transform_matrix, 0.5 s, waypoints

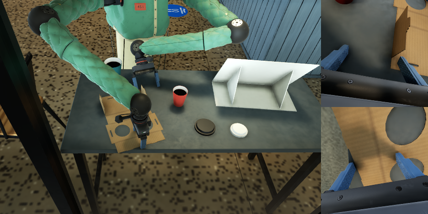R 889 -267 864, -3 -1 -100, -100 -4 3, 90. L 585 -130 866, 71 4 -71, 7 -100 1, 110. Base. Camera 1547 -464 1765, -64 28 -72, 34 94 6
right matrix: 0.042 -0.999 -0.027 0.889 -0.999 -0.042 -0.005 -0.267 0.004 0.028 -1.000 0.864; gripper: 0.090
left matrix: 0.704 0.065 0.707 0.585 0.054 -0.998 0.039 -0.130 0.708 0.011 -0.706 0.866; gripper: 0.110
base: 0.000 0.000 0.000

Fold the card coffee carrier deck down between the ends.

right matrix: 0.041 -0.999 -0.030 0.882 -0.999 -0.042 0.006 -0.268 -0.007 0.030 -1.000 0.878
left matrix: 0.720 0.065 0.691 0.587 0.033 -0.998 0.060 -0.131 0.693 -0.021 -0.720 0.857
